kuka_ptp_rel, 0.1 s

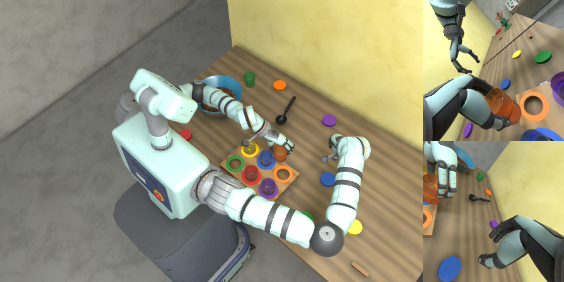R joints 37 91 -26 105 126 -67 -5, 476 -359 182, 0 0 -100, 71 70 0, 36, tips 13 15 105, 18 63 105, 3 64 105. L joints 73 10 -61 101 63 -80 57, 384 -200 135, 8 -15 -99, -44 88 -17, 47, tips 13 -9 105, 18 -69 106, 3 -68 105. Torso joints 239. Base. Camera -177 -607 1292, 30 46 -83, 70 -70 -13

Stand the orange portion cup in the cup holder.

R: PTP_REL {A1 0.07, A2 -0.03, A3 -0.04, A4 0.03, A5 -0.05, A6 -0.03, A7 0.09}
R: GRIP(35.8)
L: PTP_REL {A1 -0.75, A2 -1.47, A3 -1.12, A4 -1.45, A5 -1.23, A6 1.89, A7 -1.74}
L: GRIP(32.3)
